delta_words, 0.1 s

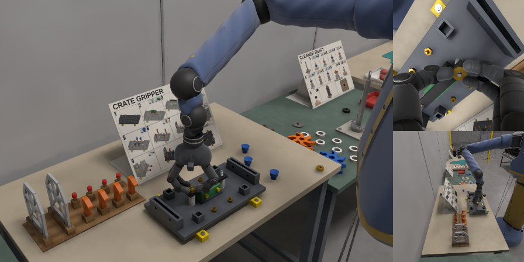R -2 828 1056, 0 100 0, -99 0 15, 14, tips 0 -20 158, 15 17 160, -15 18 160. Base. Camera 919, 1 50 86, 100 -1 0

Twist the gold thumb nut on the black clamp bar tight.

R up 1 away 3 tipaway 1 ccw 9 close 1t500499500i500501500m500501500 B500500500
